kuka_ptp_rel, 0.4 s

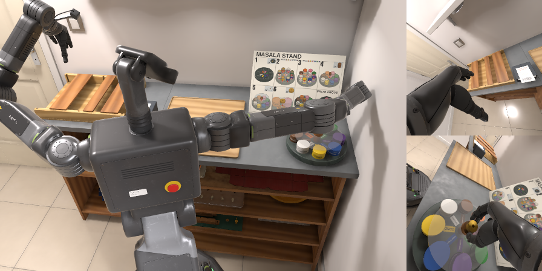R joints 85 93 -104 42 141 -87 -107, 233 -713 109, 0 0 -100, 66 75 0, 31, tips 15 24 124, 23 70 125, 6 70 125, -10 40 66, -21 39 59. L joints 112 45 -65 90 79 -102 41, 493 242 466, 0 0 -100, -100 2 0, 96, tips 15 12 123, 21 -106 124, 4 -106 125, -13 -107 122, -28 -104 102. Torso joints 341. Base. Camera -759 -54 1053, 74 -12 -66, -20 -98 -5

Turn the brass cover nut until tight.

R: PTP_REL {A1 -0.04, A2 -0.03, A3 -0.02, A4 -0.08, A5 0.06, A6 -0.02, A7 -0.06}
R: GRIP(14.3)
R: SET_thumb({thumb_x 1.1, thumb_y 13.1, thumb_z -2.8})
R: SET_index({index_x -0.7, index_y -6.8, index_z -0.6})
R: SET_middle({middle_x 0.0, middle_y -6.7, middle_z -1.5})
